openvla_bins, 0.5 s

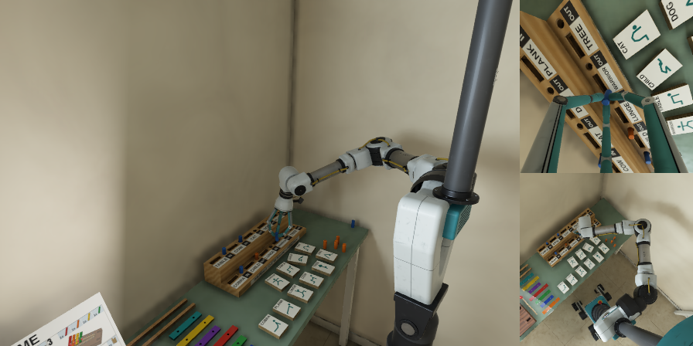R 78 272 1439, -16 87 46, -12 45 -89, 12, tips 0 -12 199, 9 6 199, -12 7 199. Base. Camera 847, 0 -94 -35

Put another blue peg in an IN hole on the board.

117 137 124 128 125 127 0 128 128 128 128 128 128 128 127 128 128 128 128
